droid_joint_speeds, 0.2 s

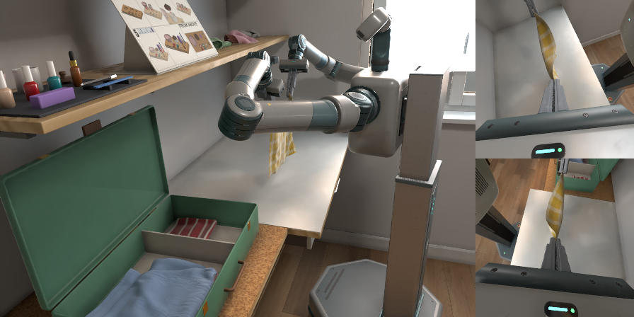R joints 87 43 -55 118 -62 86 -21, 465 -88 360, -12 57 -81, 98 21 1, 2. L joints 107 67 -76 136 120 -69 165, 409 173 357, 12 -58 -81, -99 -6 -10, 2. Torso joints 685. Base. Camera -289 1413 738, 54 -75 -38, -83 -56 -7

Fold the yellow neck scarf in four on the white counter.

[0.03, 0.02, 0.02, 0.08, 0.02, -0.02, 0.07, 0.99, 0.04, 0.03, 0.03, 0.07, 0.02, 0.00, 0.05, 1.00, 0.000, -0.082, 0.000, 0.03]
